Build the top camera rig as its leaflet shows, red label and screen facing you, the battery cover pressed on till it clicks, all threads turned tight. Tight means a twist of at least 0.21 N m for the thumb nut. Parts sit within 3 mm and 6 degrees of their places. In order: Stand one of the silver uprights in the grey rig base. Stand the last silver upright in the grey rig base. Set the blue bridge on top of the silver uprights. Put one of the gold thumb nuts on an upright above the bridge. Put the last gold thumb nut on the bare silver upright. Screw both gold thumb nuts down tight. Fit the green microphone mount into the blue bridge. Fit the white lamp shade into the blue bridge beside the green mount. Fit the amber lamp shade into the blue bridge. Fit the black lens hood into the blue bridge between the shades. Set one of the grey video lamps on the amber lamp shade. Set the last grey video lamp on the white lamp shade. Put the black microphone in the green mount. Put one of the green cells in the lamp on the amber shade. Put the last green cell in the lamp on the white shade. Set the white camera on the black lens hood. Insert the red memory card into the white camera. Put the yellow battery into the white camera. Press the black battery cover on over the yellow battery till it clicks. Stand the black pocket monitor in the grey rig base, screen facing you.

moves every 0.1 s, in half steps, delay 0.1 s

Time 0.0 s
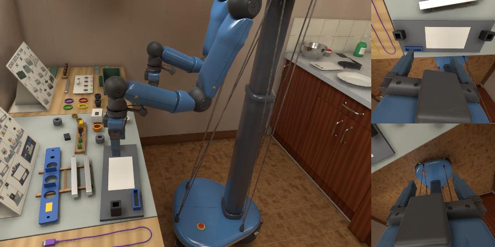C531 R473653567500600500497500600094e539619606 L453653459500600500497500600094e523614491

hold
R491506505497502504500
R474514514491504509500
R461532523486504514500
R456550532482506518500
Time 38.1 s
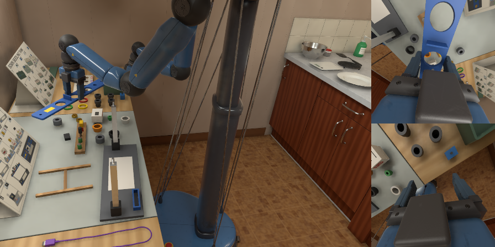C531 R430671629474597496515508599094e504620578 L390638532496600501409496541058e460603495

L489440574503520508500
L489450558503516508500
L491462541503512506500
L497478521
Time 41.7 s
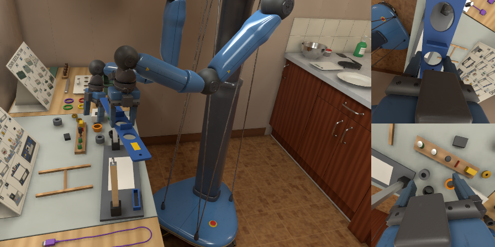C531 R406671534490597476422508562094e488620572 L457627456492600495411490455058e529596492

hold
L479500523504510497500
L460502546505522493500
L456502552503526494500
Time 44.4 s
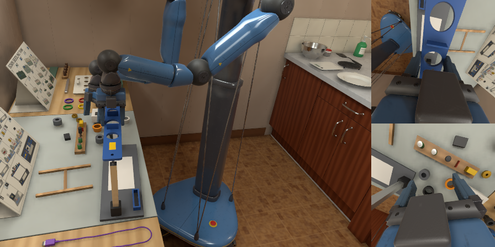C531 R406671534490597476422508562094e488620572 L446635468500600500402500479058e520589495

hold
L500500500500500502500
L500502500
L502504500
L502506502
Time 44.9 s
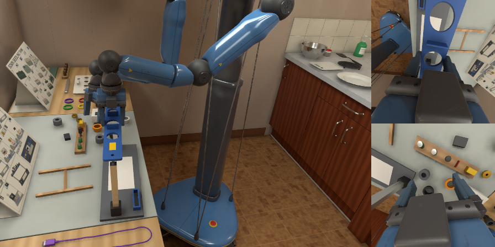C531 R406671534490597476422508562094e488620572 L446635468499600500402499479058e521590495

L502508502
L500508502
L500504500
hold
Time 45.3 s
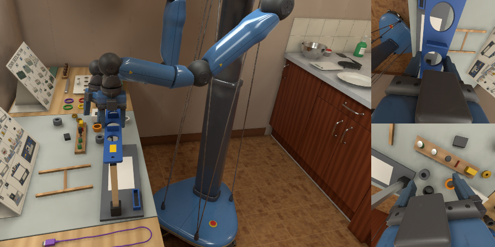C531 R406671534490597476422508562094e488620572 L446638468499600500402499479058e521590496

hold
hold
L502508502
L502518502
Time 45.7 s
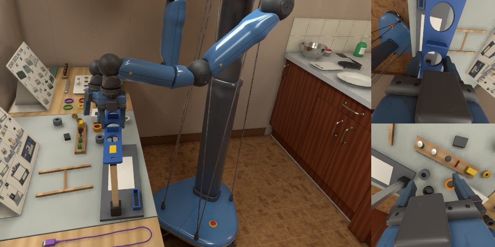C531 R406671534490597476422508562094e488620572 L446639468499600500402499479058e521590496

L500518500
L500510500
hold
hold
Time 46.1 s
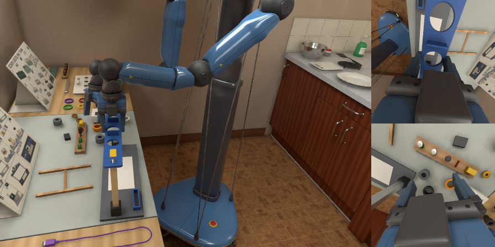C531 R406671534490597476422508562094e488620572 L446642468499600500402499479058e521591496

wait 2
L500500500
hold
L502500502
hold
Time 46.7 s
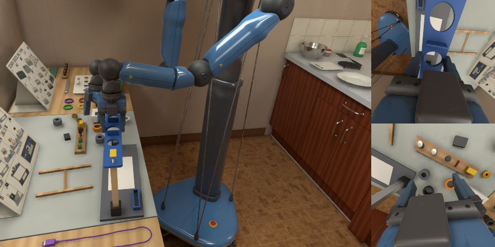C531 R407671534490597476422508562094e488620572 L446642468499600500402499479058e521591496

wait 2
L500502500500500500510
L500502500500500500509
hold
L500502500
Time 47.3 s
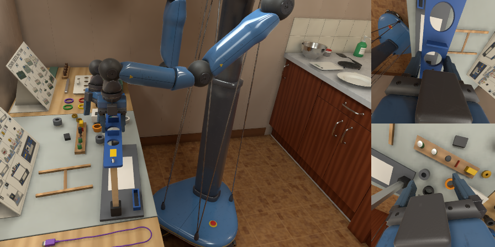C531 R407671534490597476422508562094e488620572 L446642468499600500402499479068e521591496

hold
hold
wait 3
R479508525506490499500 L505466489500498502500
R456516548512480500460 L509436475498496502500
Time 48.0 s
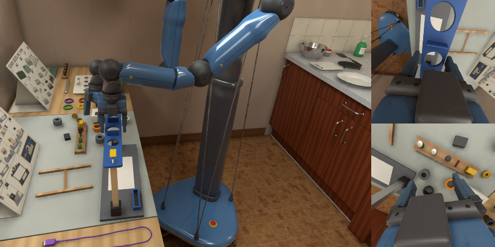C531 R406671534491597476422507562094e487620572 L446641468499600500402499479067e522591495

R441518556512474500460 L519436447497494504500
R431518557512472500460 L530450423495490505500
R422518555514472502500 L541458410495488507500
R422516551514474502500 L545462409495488507500
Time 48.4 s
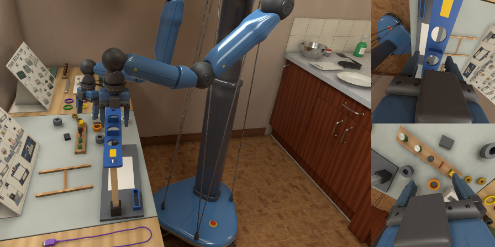C531 R392675547494599484411502545091e472618570 L451628455495600497404494473067e525591489

R424516550514472502463 L551468411495486505500
R431518555514472502500 L553470412495486505500
R454526565514474500500 L557470414495486507500
R479532567514476496500 L560472416495484507500
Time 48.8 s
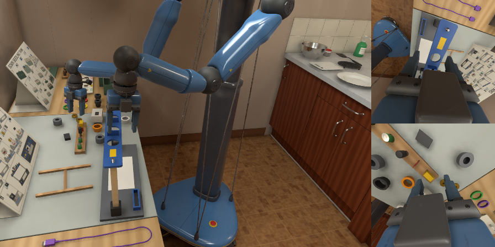C531 R376680559496600493403498525047e457614570 L463621435491599493407489464067e531592481

R495536557512482496500 L564476417495484505500
R505536542508490497500 L566478417495486505500
R507534523504494497500 L568480419495486507500
R505526509 L570480420497484506500
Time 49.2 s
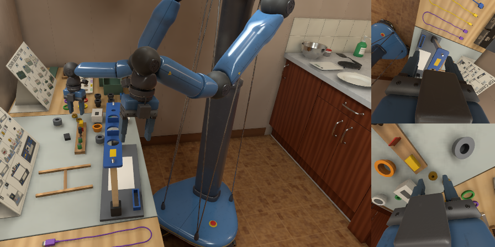C531 R375688570500600500401500514047e453612572 L477616417487598488413483454067e538592473

R502514502 L573484424497484504500
L575484426497484504500
R500500500 L578486429497484506500
L580488431497484506500
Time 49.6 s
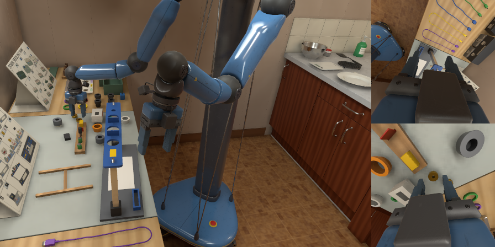C531 R376691570500600500401500513047e453612572 L493612400485597484420478444067e546592465

L582492433497484506500
L584492433497484506500
L586494434499484508500
L585496439499484508500
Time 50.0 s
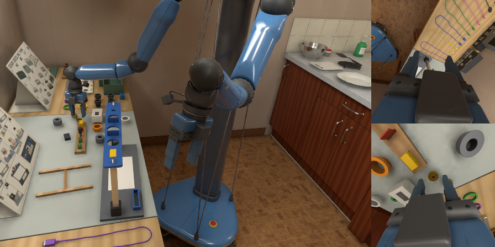C531 R376691571500600500401500513047e453612572 L511611385481596480429473435067e556591459

L583498443499484508500
L578500449499486508500
L563500459499488506500
L547500472499490504500
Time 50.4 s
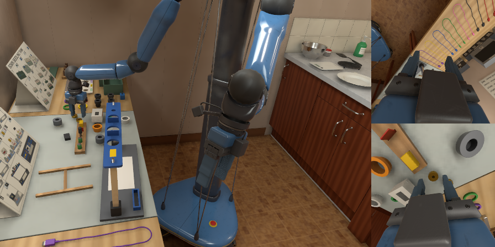C531 R376691570500600500401500513047e453612572 L527611374478595478437469429067e563590455

L524500487
hold
L500498500500500500500
hold
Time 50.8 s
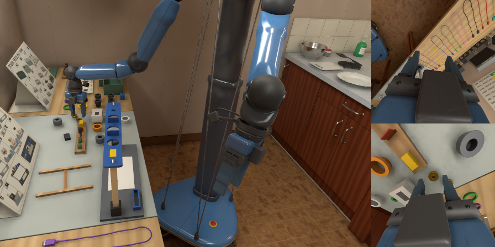C531 R376691570500600500401500513047e453612572 L534611370477594476441467426067e566590454

R500502500 L500500500
R500518500
R500534498
R498538498
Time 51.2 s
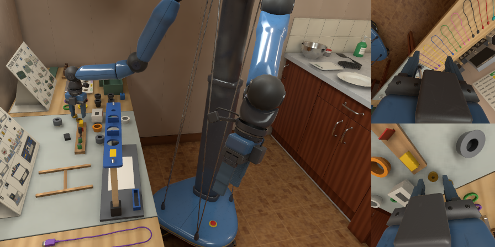C531 R376694570500600500401500513047e451611572 L534611370477594477441467426067e566590454

R498530500
R500516502
R500504502
hold
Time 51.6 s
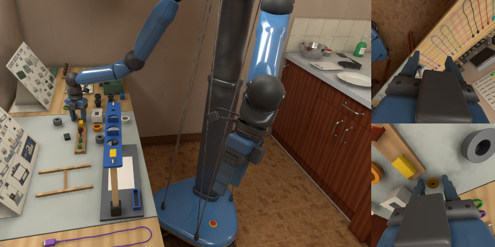C531 R375699570500600500401500513047e449610572 L533611370477594476441467426067e566590454

R502498500500500500460
R500500500500500500460
R500500500500500500460
R500500500500500500463
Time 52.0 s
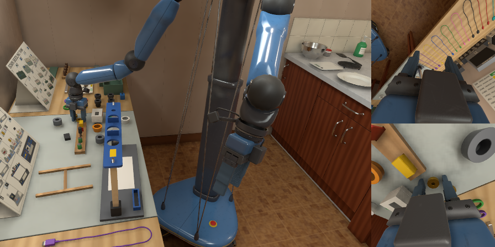C531 R375699570500600500401500513030e449610572 L534611370477594476441467426067e566590454

hold
hold
hold
R500500500
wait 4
R502472498
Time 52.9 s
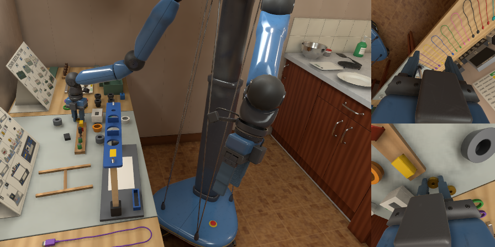C531 R375699570500600500401500513027e449610572 L534611370477594476441467426067e566590454

R503442490500502500500
R508426469502504502500
R515422448502504500500
R523426430502506500500
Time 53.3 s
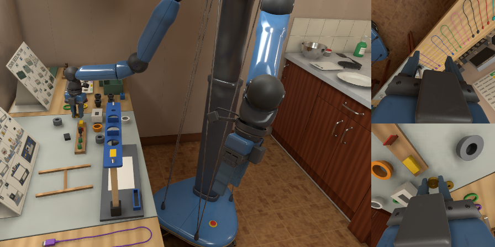C531 R377687566499600501401499515027e456613570 L533611370477594476441467426067e566590454

R528436422502508500500
R531446415502508500500
R533450413502506500500
R535452411500506500500
